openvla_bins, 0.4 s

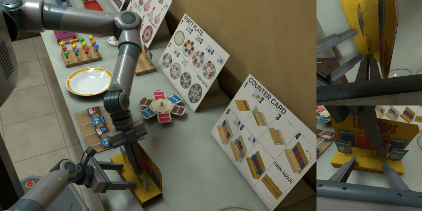R -115 252 1310, 68 17 71, 54 54 -64, 86. L -71 228 1287, 26 93 27, 84 -36 40, 5. Base. Camera 1091, -1 -76 -65

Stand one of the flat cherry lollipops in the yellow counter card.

128 128 128 128 128 128 171 128 130 130 128 128 128 35 128 128 128
